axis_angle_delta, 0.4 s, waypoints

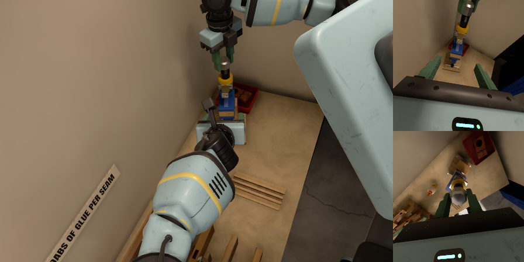R 643 -233 330, -1 -1 -100, -24 -97 1, 37. L 551 -87 285, 44 -75 -49, -86 -51 2, 80. Base. Camera 238 327 903, 45 -43 -78, -80 -58 -13

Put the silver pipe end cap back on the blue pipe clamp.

right position: 0.0 0.0 -1.2; rotation: -0.62 -0.18 -0.77 0.5; gripper: 2.6
left position: 0.0 0.0 0.1; rotation: -0.36 -0.24 -0.90 0.3
base: 0.0 0.0 0.0
